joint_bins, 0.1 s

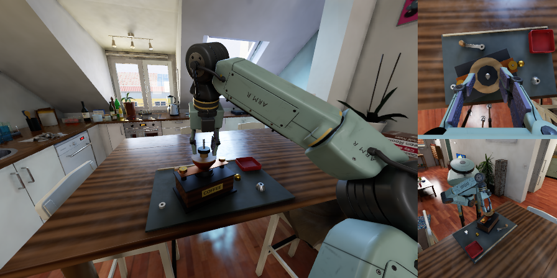R joints 46 124 -51 95 -65 104 44, 645 128 180, 35 13 -93, 38 -92 1, 49. Torso joints 599. Base. Head 13 19. Camera 247 21 352, 92 21 -32, 22 -97 0

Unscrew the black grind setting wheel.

126 123 132 129 125 131 123 79 127 128 128 128 128 128
